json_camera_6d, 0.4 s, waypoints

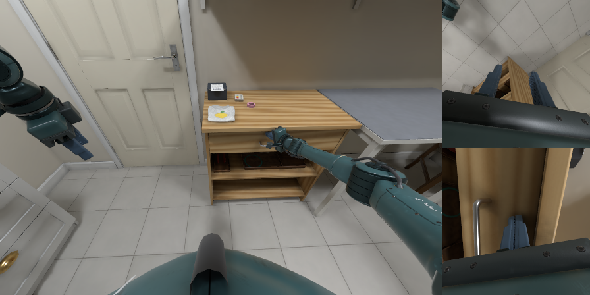R 250 -69 822, -30 -32 90, -31 -86 -41, 0. L -352 0 397, 0 61 80, -62 -63 47, 49. Base. Head -3 41. Camera 605, 0 -75 -66
{"right": {"position": [0.250, -0.069, 0.822], "rotation": [-0.904, 0.399, -0.157, -0.307, -0.858, -0.413], "gripper": 0.000}, "left": {"position": [-0.352, 0.000, 0.397], "rotation": [-0.787, 0.489, -0.376, -0.617, -0.627, 0.475], "gripper": 0.049}, "base": [0.000, 0.000, 0.000], "head": [-0.052, 0.722]}

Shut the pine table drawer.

{"right": {"position": [0.250, -0.052, 0.803], "rotation": [-0.910, 0.386, -0.151, -0.302, -0.866, -0.398], "gripper": 0.005}, "left": {"position": [-0.351, -0.001, 0.399], "rotation": [-0.787, 0.489, -0.377, -0.617, -0.627, 0.476], "gripper": 0.049}, "base": [0.000, 0.000, 0.000], "head": [-0.051, 0.722]}
